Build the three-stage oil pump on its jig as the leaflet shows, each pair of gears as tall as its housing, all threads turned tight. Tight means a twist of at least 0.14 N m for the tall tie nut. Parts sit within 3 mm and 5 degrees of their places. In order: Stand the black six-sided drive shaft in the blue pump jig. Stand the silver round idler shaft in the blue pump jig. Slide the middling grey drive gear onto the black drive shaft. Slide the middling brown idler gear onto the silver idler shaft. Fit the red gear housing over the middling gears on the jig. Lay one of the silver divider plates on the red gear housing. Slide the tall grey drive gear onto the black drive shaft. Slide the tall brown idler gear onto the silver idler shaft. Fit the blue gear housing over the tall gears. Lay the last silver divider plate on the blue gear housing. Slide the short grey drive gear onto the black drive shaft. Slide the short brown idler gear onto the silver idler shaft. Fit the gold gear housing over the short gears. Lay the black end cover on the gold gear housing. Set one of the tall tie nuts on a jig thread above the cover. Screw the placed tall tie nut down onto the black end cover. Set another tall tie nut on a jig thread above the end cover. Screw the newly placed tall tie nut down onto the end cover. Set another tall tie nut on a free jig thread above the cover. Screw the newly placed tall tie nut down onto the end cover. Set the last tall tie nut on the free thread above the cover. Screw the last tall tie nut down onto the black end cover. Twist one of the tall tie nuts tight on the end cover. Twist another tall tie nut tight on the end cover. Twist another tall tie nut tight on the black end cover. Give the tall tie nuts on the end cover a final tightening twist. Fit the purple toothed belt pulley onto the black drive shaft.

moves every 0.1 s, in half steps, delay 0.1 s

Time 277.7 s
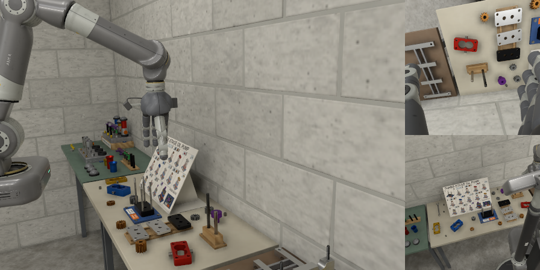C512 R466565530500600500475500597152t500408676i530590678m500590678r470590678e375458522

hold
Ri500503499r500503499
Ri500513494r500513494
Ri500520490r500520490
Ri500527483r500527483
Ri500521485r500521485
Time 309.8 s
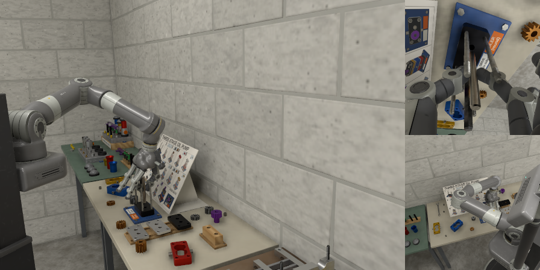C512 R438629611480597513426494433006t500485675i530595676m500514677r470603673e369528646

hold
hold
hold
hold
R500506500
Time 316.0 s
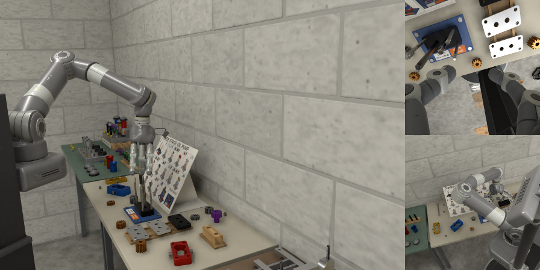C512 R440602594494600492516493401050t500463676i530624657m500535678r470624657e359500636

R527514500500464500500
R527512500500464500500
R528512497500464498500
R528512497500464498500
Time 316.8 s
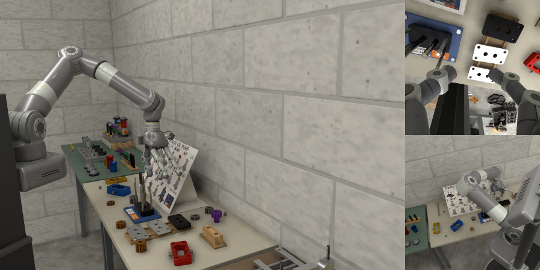C512 R453608594500599490567493426050t500463676i530624657m500535678r470624657e369495631

R526512498501464498500e522494489
R528510497501464498500
R526510498500464498500
R526512498500462500500
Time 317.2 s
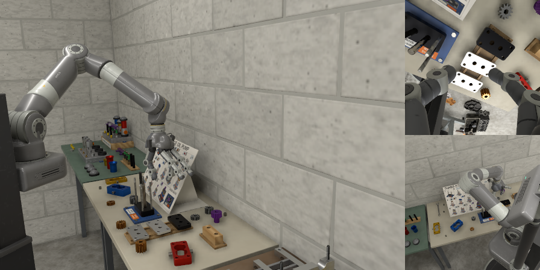C512 R459610593503600490585492448050t500463676i530624657m500535678r470624657e375494628

R526512498500462500500
R528512497501464498500
R526512498501464498500
R526512498500464500500
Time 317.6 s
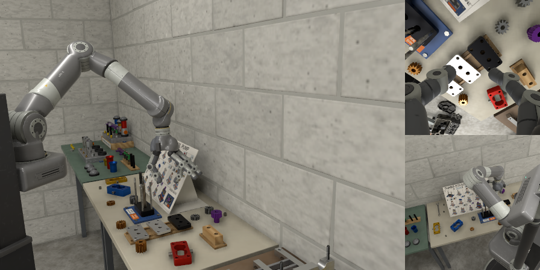C512 R465613593506600492597492475050t500463676i530624657m500535678r470624657e381491624

R528512497500464500500
R528512497501464498500e526498481
R526510498501464498500
R526510496500464500500
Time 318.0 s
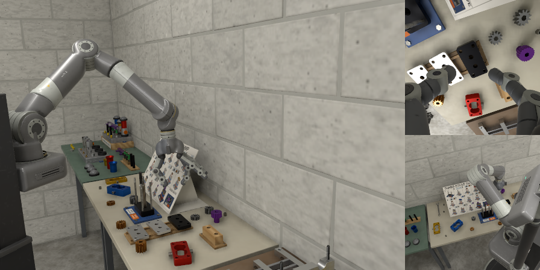C512 R471616592508599494600492503050t500463676i530624657m500535678r470624657e387490619

R526512496500464500500
R528514497502464500500
R526512498502464500500
R526510498501464498500
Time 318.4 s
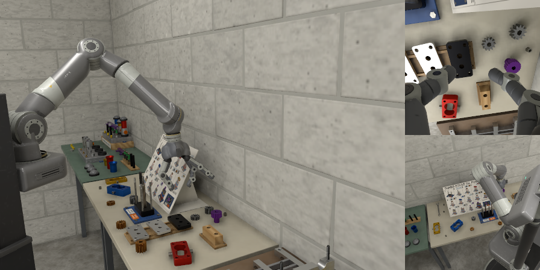C512 R477619592509600497595492532050t500463676i530624657m500535678r470624657e394490614

R526512498500464498500
R528512497500464500500
R528512497502464500500
R526510498502466500500
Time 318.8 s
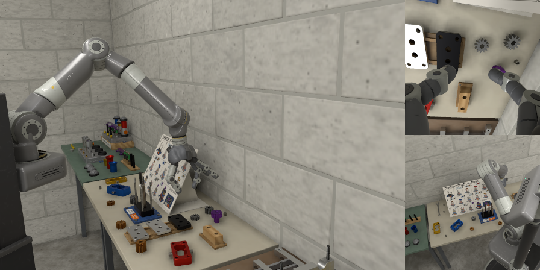C512 R483621592510600499583492554050t500463676i530624657m500535678r470624657e401490608

R514506499500480500500
R504502499500494500500
hold
hold
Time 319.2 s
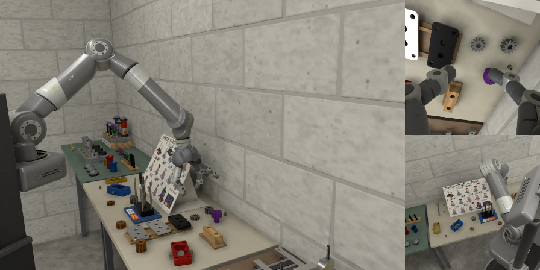C512 R486623591510600502573492568050t500463676i530624657m500535678r470624657e405491604

hold
hold
R512504499500484500500e511506495
R524510498500468500500e523510484
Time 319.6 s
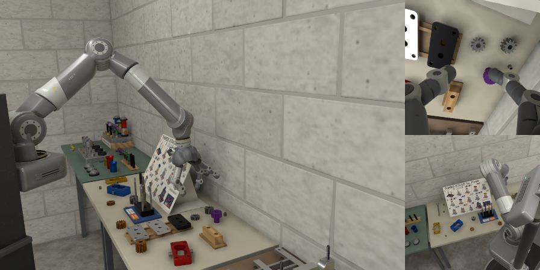C512 R487623591510600502572492569050t500463676i530624657m500535678r470624657e405491604

R530514497502464500500e529510477
R528514497502464500500
R526512498500462500500
R526512498500462500500
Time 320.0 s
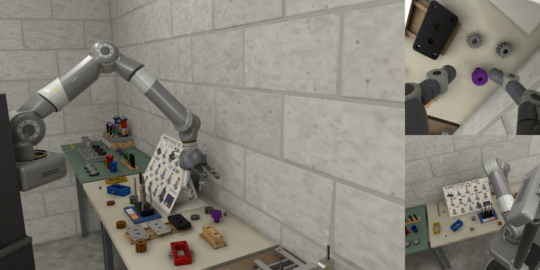C512 R492626591509599505553491584050t500463676i530624657m500535678r470624657e411493600

R528512497502464500500
R528512497502464500500
R528510497502464500500
R527512500502464500500
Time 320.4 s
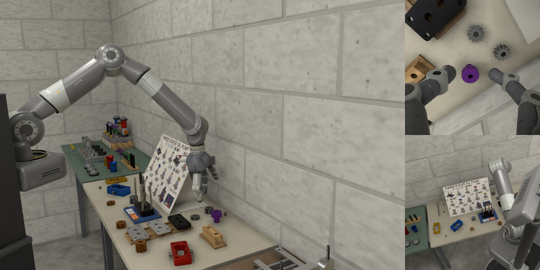C512 R498628590507600507526491596050t500463676i530624657m500535678r470624657e418497594

R528512497500464500500
R528512497500464500500
R523514503502464500500
R521514510502464500500
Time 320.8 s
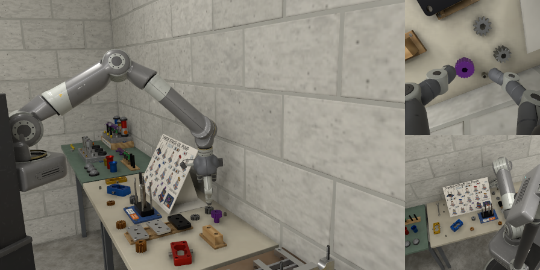C512 R505632590504599510494491599050t500463676i530624657m500535678r470624657e424502589

R514514523500466500500
R505516540500468502500e511526510
R496520554501468504500e507528519
R491522560501468504500
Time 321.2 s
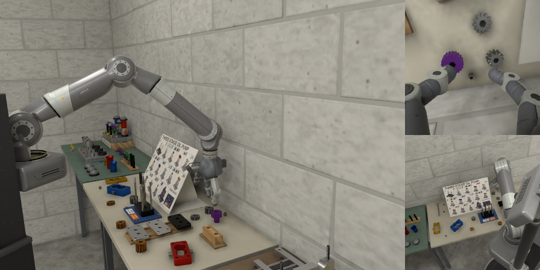C512 R508635597499599511468490594050t500463676i530624657m500535678r470624657e428507587

R491522558501468504500
R493520551500468502500
R498520535500470502500
R499518523500474502500
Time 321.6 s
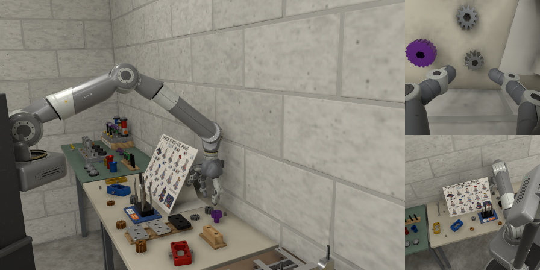C512 R506640609494599510446489583050t500463676i530624657m500535678r470624657e429514591

R502510508500484502500
R501502504
hold
hold
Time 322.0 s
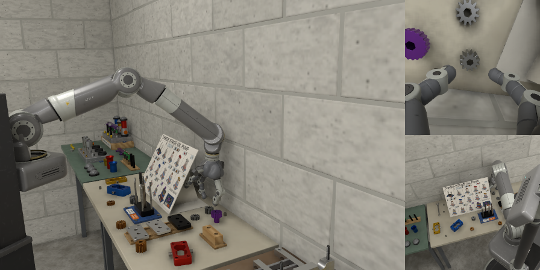C512 R506642611492599509438488577050t500463676i530624657m500535678r470624657e431517591

R498514499
R497530497500502500500
R497536495
R497534497500502498500
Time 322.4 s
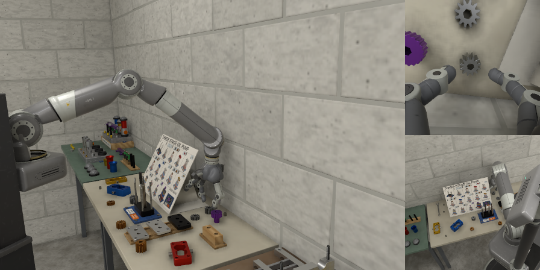C512 R505646610492599509439488578050t500463676i530624657m500535678r470624657e432519591

R498532499
R499526502
R500514500
R500504500
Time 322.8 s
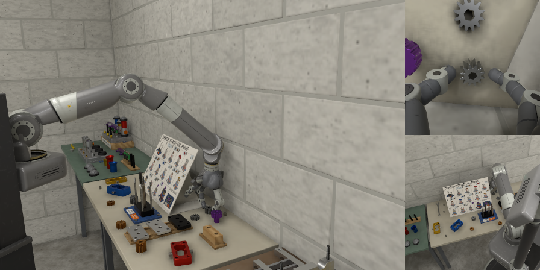C512 R505653610493599509439488578049t500463675i530624657m500535678r470624657e433523591

Rt500508501m500491500
Rt500511501m500488500
Rt500512500m500488500
Rt500502499m500497499
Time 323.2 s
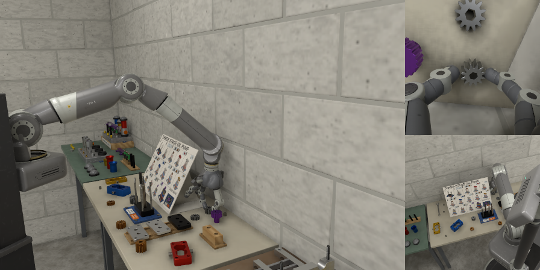C512 R505653610493599509439489578035t500470676i530624657m500527679r470624657e433523592

Rt500507497i500496504m500487495r500496504
Rt500515494i500493506m500475489r500493506
Rt500521492i500493506m500468486r500493506
Ri500492506m500470487r500492506
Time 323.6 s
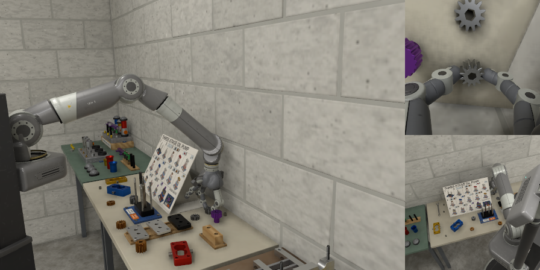C512 R505653610493599509439489578031t500471675i530620661m500525677r470620661e433523592

Rt500522492i500492506m500468487r500492506
Ri500492506r500492506
Ri500492505r500492505
Ri500492505r500492505
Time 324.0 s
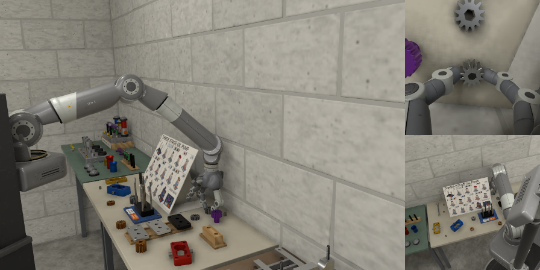C512 R505653610493599509439488578030t500471675i530612667m500524677r470612667e433523592

Ri500492505r500493504
R501490498502504501500i500492504r500493504
R506472492502508500500
R515454484500514500500i500496502r500495502
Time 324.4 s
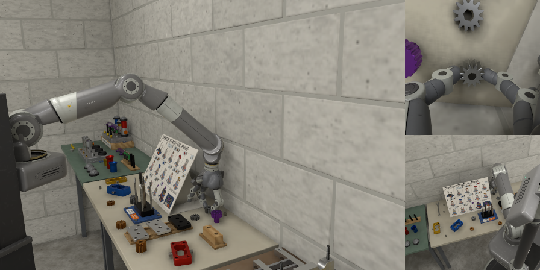C512 R505652610493599510440488579030t500471675i530602673m500524677r470603673e433523591

R517444477500520500500i500496502
R520444471500524500500i500496502r500497501e488470494
R517448465500528500500i500497501r500497501
R507452459500530500500
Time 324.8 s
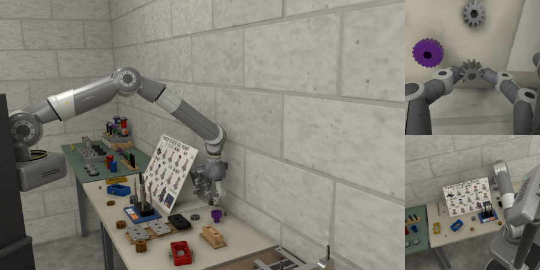C512 R510640604495599511454488588030t500471675i530596676m500524677r470597675e432517589

R492456447500530500500
R476462434500532500500
R466468424498534500500
R459468423499534502500
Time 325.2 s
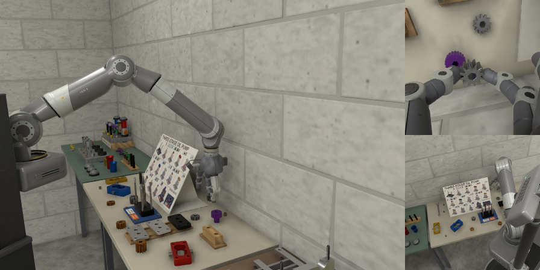C512 R507631591498599512478488597030t500471675i530595676m500524677r470595676e428506586

R453466431499534502500
R446462447499534502500
R440456471499534504500e455446509
R433450493499532504500
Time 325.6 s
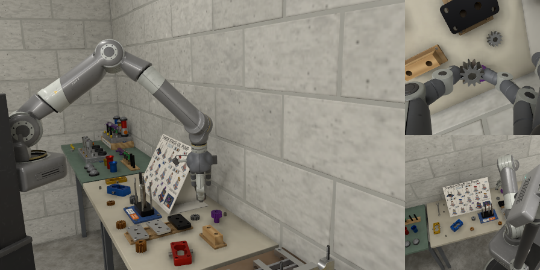C512 R496623578500599512504488599030t500471675i530595676m500524677r470595676e421493581

R427446513499532504500
R423442520499534504500
R422442525499534504500
R423448532501532504500
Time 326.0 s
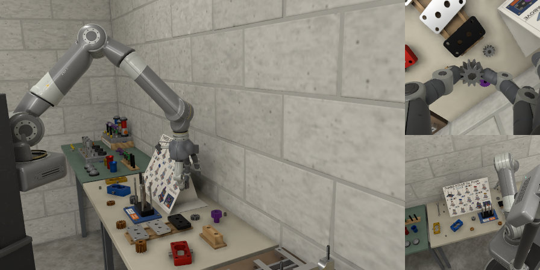C512 R479611580502599512530488595030t500471675i530595676m500524677r470595676e406480585

R426458542501530504500
R426472554499528502500e426466519
R431484565498524500500e432476524
R433494575498524500500
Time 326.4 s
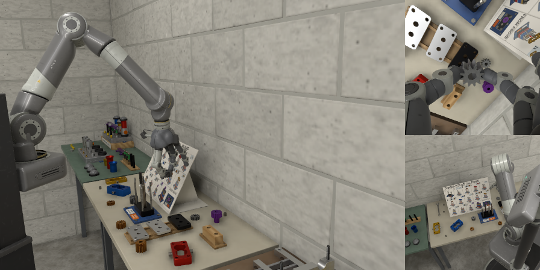C512 R463603590504599511552488585030t500471675i530595676m500524677r470595676e389469587

R436500577498522500500
R436504579500520500500
R436504579500522498500
R439502574498520499500
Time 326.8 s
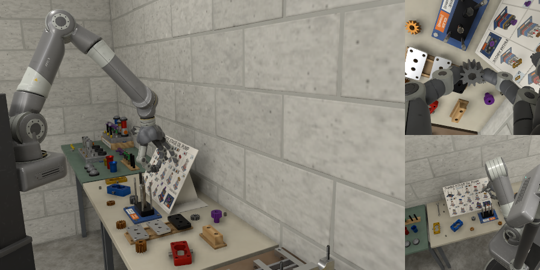C512 R448603607506599510566489575030t500471675i530595676m500524677r470595676e375465591

R446502566498518499500
R462502546500514500500
R482500521
hold
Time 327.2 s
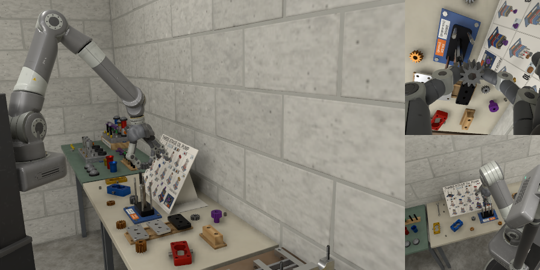C512 R438604620508599508574489566030t500471675i530595676m500524677r470595676e365465596

hold
hold
R493502497500510500500e490502509
R489504496500522500500
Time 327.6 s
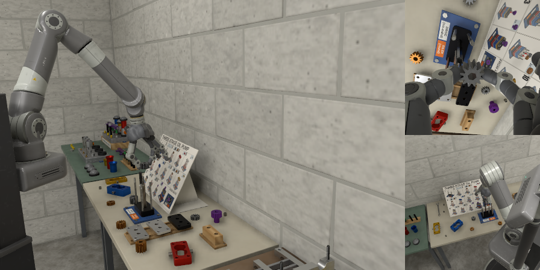C512 R438604620508599508575489565030t500471675i530595676m500524677r470595676e365465596

R485504495500526500500
R483504496500528500500
R485506495500526500500
R489508496500522500500
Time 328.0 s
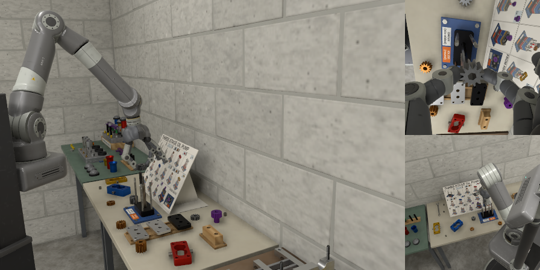C512 R434605619509599506587489549030t500471675i530595676m500524677r470595676e362465598

R493512497500514500500
R495512497
R498512499
R500510500
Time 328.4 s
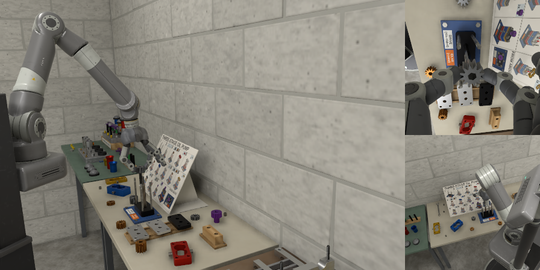C512 R433608618510599505591489541030t500471675i530595676m500524677r470595676e360466600

hold
hold
hold
R500522500500494500500
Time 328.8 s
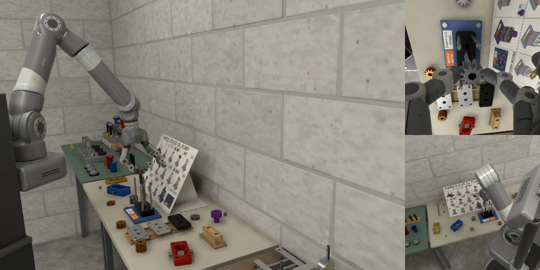C512 R433609618510599505590489541030t500471675i530595676m500524677r470595676e361467601

R500544500500486500500
R502556500500482500500
R500558500500482500500
R500560498500482500500
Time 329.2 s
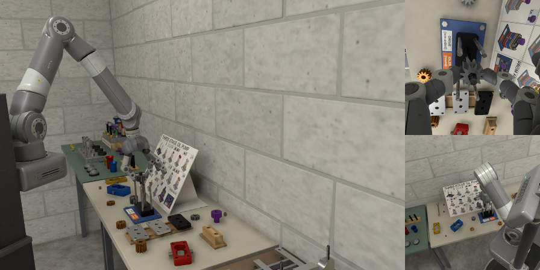C512 R433619618509599506586489551030t500471675i530595676m500524677r470595676e368470604

R500558500502480500500
R500556500502482500500
R500552498502484500500e550526505
R500542500502488500500e542522503
